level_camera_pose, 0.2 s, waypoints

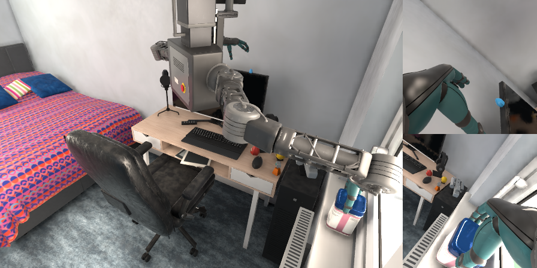R 449 561 503, -1 100 1, 52 0 85, 75, tips 15 2 125, 21 93 126, 4 93 125, -12 93 121. L 251 418 1608, 55 83 10, -82 51 26, 96, tips 15 12 123, 21 -106 124, 4 -106 125, -13 -107 122. Base. Camera 1023, 0 55 84, 100 -1 0
R612640376499600501552500585075t500500500i500500500m500500500r500500500 L563604652555583510418551526096t500500500i500500500m500500500r500500500 B500500500

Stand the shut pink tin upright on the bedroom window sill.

R612640376499600501553499585061t501539495i499480500m500489499r500494500 L563604652555583511418551526096
